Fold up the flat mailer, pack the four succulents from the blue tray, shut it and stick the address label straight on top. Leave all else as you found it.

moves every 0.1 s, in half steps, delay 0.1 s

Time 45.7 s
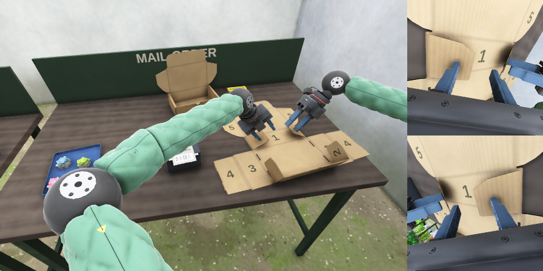C542 R587640409441578482575562522055e719612342 L561640401559579518575438523055e450582292

R500496498500500498500 L500496496500500502500e511508512
R508474498505500482500 L494474496495500518500
R518462503509500466500e469440519 L484462491491500534500
R528460505514500455500e463424520 L472462489486500545500
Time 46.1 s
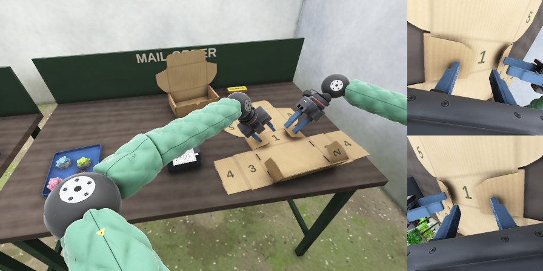C542 R586641408441579482576561522055e719612342 L561641401559579518576439523055e450582292

R542472510516500445500e457420520 L457472484484500553500e539454520
R548488512516500443500 L449486480482500557500e567430531
R540498512504498452500 L459498470476502543500e563434527
R528508507491498466500 L482492461473502523500e545470524
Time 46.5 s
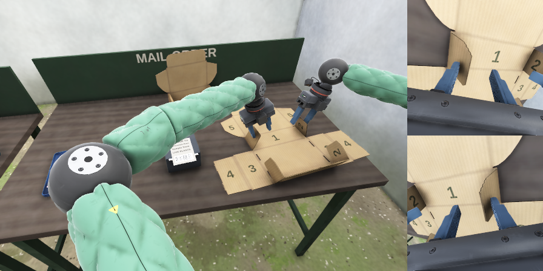C542 R596636411479597492593523527055e712593346 L553636397522597506593477528055e462560296

R522516505485498473500 L488502453469502513500e529502523
R518514505483498475500 L490502454470504511500e529504523
R520512503483498475500 L490502454472504511500
R516510501485496477500 L490498456474502511500
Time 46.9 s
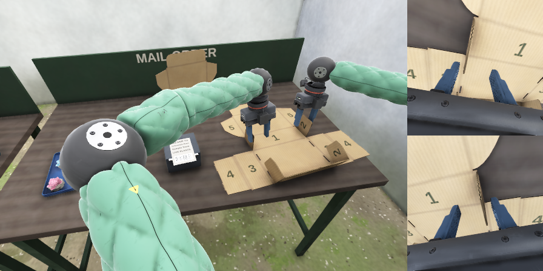C542 R601639413498598481596507527055e703590348 L550637388512598484595493529055e466558299

R510506498491498486500 L493496472482500507500
R502500498 L499498488
R502498498500500498500
hold
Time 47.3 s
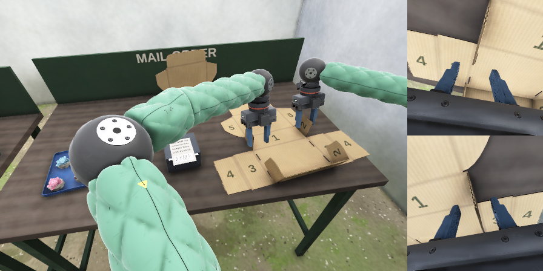C542 R603641413507597475596500528055e700590349 L549637384508596474596500529055e468558299

hold
hold
R498496498500500500460
R498496498500500500460
R500496498500500500460
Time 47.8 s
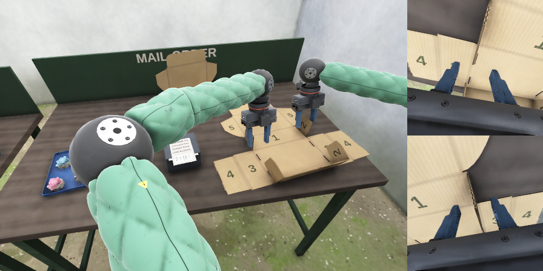C542 R603641413508596475596500528038e700590350 L549637384508596474596500529055e468559299

R500498498500500500473
hold
hold
hold
hold
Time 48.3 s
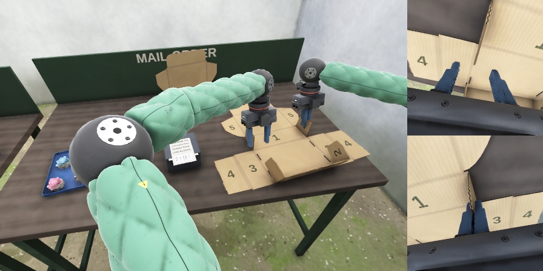C542 R603641413508596475596500528002e700590350 L549637384508596474596500529055e468559299

R500494492514500505500
R503492488528500509500
R505490482542500512500
R505490478549500514500e569496473
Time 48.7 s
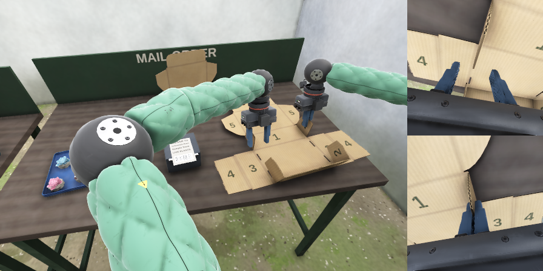C542 R603640412504599488596500528002e705589348 L549637384508596474596500529055e468559300

R505490476555500516500
R507492476555498516500
R505496476553498516500
R505498476549500516500
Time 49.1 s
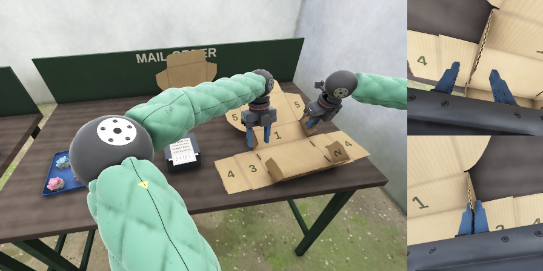C542 R605638407491595531596500528002e725589339 L549637384508596474596500529055e468559300

R503500478545500514500e543516476
R503502482536498510500
R501502488520498505500
R498500494508500502500
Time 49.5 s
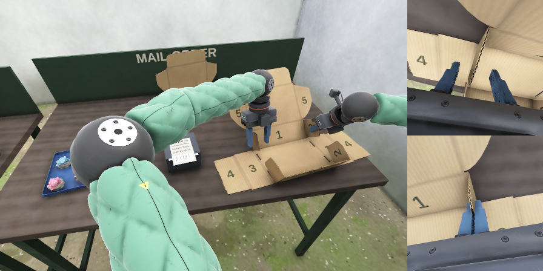C542 R606638403484583554596500528002e733591334 L549637384508596474596500529055e468559300

R498500498
hold
L498496498500500500460
L498496498500500500460
L500496498500500500460
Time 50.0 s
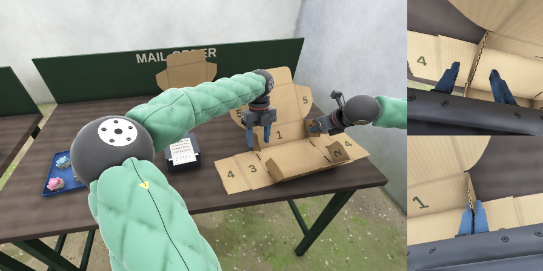C542 R606638403484582555596500528002e734591333 L549637384508596473596500529055e468559300

L500498498502500500460
L498498498502500500471
hold
hold
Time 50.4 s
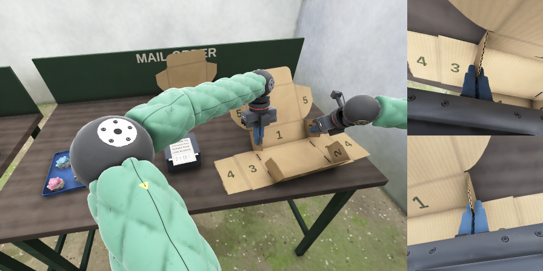C542 R606638403484582555596500528002e734591333 L549637384508596474596500529002e468559299

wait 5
L498496496
hold
hold
hold
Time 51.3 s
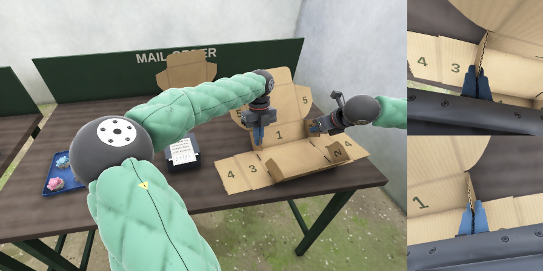C542 R606638403484582555596500528002e734591333 L549637383508596474596500529002e467559299

R500500498500500500540
R500498498500500500540
R500498498500500500540
R500498498500500498540
R500496498500500498536
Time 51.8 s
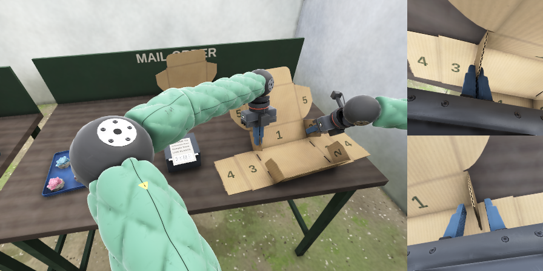C542 R606638403483582555596500529042e735592333 L549636383508596473596500529002e468559299

R500496492 L500498496504500500500
R510498460492500498500 L502500490516500505500
R521502423484500495500 L505504484532500509500
R528504399486500497500e529500481 L505510476545500514500e481466471
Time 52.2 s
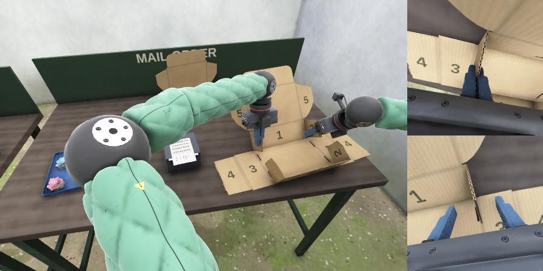C542 R608639395485585550596500529070e737591331 L550637382505599484596500529002e465556297

R526508401e531504477 L503514474555500516500e483458467
R519522431e521514487 L505518474557502518500e491458472
R505536472e502522500 L503520480553502516500e501466482
R496526508 L503522486545500514500
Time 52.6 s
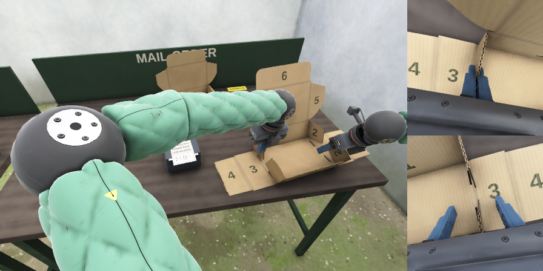C542 R612644381485586548596500528070e743593327 L551641377493597524596500529002e462545289

R489512528 L503520488540500512500
R486506537 L502512490522500507500
R486506539
R486510539
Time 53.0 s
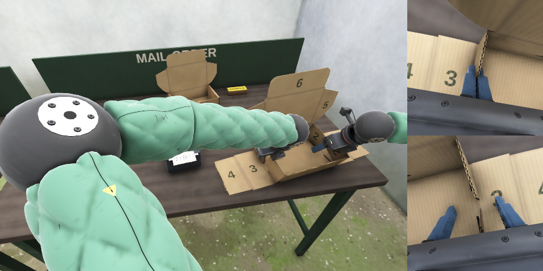C542 R610646387486587547596500528070e741594329 L552644376487590542596500529002e463542287

R486514535
R493510520
R498502506
hold
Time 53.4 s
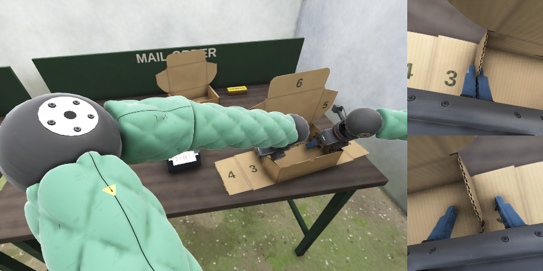C542 R609648393486587547596500529070e737595332 L552643376487590542596500529002e463542287

hold
R500496496502498500460e496496502 L498500498494500498500
R500494492502496500460 L498498500488500495500e502514510
R500494492502496500460 L496498500
R500496496502498500460
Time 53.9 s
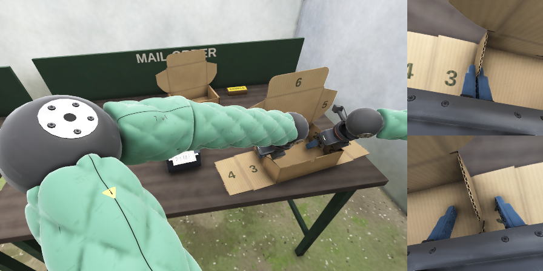C542 R609648392485587547595500530055e738594331 L552643376489592538596500529002e463542287

R500498498500500500460
R498496498500500500474
hold
R498498498
